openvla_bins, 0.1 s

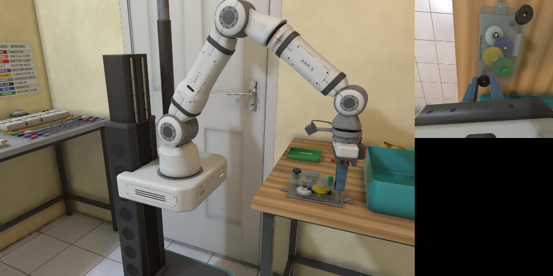R 354 121 779, 1 95 30, 30 -29 91, 23. Base. Camera 1236, -2 -96 -29

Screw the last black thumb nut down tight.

128 128 128 128 129 128 89 128 128 128
